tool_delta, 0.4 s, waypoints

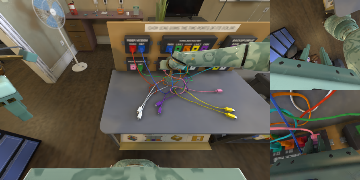R 201 401 513, 0 74 67, -100 0 0, 17. L -317 243 118, -12 98 -16, 81 0 -58, 34. Base. Head 0 51. Camera 477, 0 78 63, 100 0 0

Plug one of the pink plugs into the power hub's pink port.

R488499512500497500483 L502499500500500500500 B500500500 E500500
